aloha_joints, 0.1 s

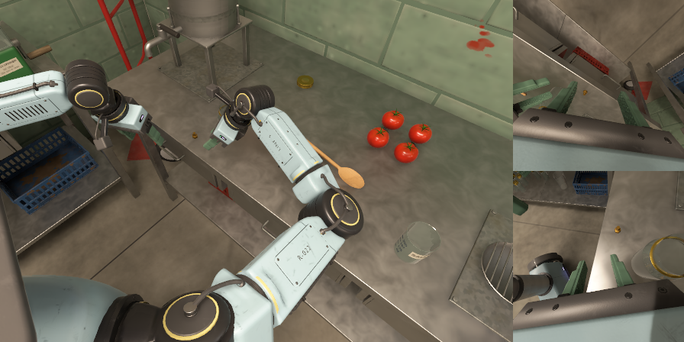R joints 57 48 -47 91 -90 76 -36, 533 -219 90, 23 56 -79, 93 -37 1, 44. L joints 96 8 -89 82 86 -80 54, 500 -56 144, 23 -17 -96, 36 93 -8, 75. Torso joints 239. Camera -18 -310 688, 59 -3 -81, -6 -100 -1
[1.681, 0.147, -1.546, 1.434, 1.495, -1.394, 0.940, 0.68, 1.003, 0.839, -0.821, 1.593, -1.574, 1.327, -0.628, 0.40, 0.239]

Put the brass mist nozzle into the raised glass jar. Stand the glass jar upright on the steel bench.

[1.631, 0.123, -1.571, 1.369, 1.408, -1.252, 0.781, 0.60, 0.870, 0.956, -0.698, 1.572, -1.384, 1.244, -0.821, 0.58, 0.237]
